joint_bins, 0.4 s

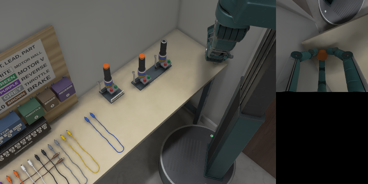R joints 88 21 58 -41 -79 -86, 22 -413 23, 0 0 -100, 100 10 0, 30, tips 0 -22 153, 20 12 153, -21 12 153. Torso joints 810. Base. Camera 210 829 1338, 15 -55 -82, -97 -24 -1

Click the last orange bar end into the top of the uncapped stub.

127 128 128 126 128 129 18 128 148 117 104 115 112 152 114 112 128 128 128 128
